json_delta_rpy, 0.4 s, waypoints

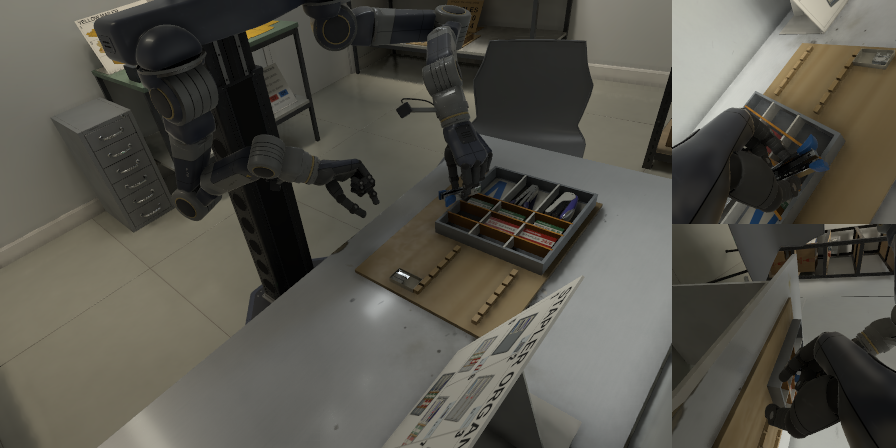R 353 -31 831, 71 7 -70, -5 100 5, 17, tips 15 24 125, 15 69 126, 6 43 74, -10 40 66, -21 39 59. L 487 115 829, -2 -6 -100, -89 46 -1, 9, tips 15 -29 124, 16 -63 125, 6 -44 70, -10 -41 62, -22 -39 57. Base. Camera 908 -581 1397, -61 50 -61, 72 68 -16

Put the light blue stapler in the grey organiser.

{"right": {"position": {"x": 0.6, "y": -0.4, "z": -0.3}, "rotation": {"roll": -0.2, "pitch": 0.1, "yaw": -0.4}, "grip": 0.17, "thumb": {"thumb_x": -0.1, "thumb_y": 0.3, "thumb_z": -0.1}, "index": {"index_x": -0.2, "index_y": -0.2, "index_z": 0.0}, "middle": {"middle_x": 0.1, "middle_y": -0.1, "middle_z": -1.4}, "ring": {"ring_x": -0.1, "ring_y": 0.4, "ring_z": 0.2}, "little": {"little_x": -0.5, "little_y": 0.1, "little_z": -0.6}}, "left": {"position": {"x": 17.8, "y": 89.4, "z": -0.7}, "rotation": {"roll": -0.4, "pitch": 1.2, "yaw": 25.8}, "grip": 0.00, "thumb": {"thumb_x": 0.2, "thumb_y": -4.3, "thumb_z": -1.1}, "index": {"index_x": 0.1, "index_y": 3.2, "index_z": -0.7}, "middle": {"middle_x": -0.1, "middle_y": 0.1, "middle_z": 0.0}, "ring": {"ring_x": -0.1, "ring_y": 0.2, "ring_z": 0.2}, "little": {"little_x": 0.4, "little_y": 0.4, "little_z": 0.4}}, "base": {"forward": 0.0, "left": -0.1, "turn_left": 0.0}}
